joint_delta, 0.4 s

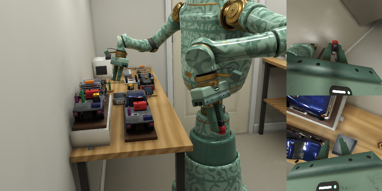R joints 26 50 -28 117 83 -107 -125, 444 -288 963, 30 9 -95, 31 -95 1, 34. L joints 29 81 -33 105 106 -118 -13, 354 542 1009, -10 30 -95, 95 30 0, 17. Torso joints 406. Base. Camera 768 1114 1348, -30 -89 -33, -94 34 -6

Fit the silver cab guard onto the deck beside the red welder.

R497502503500500504497500 L501500499504501496505495 B497431440
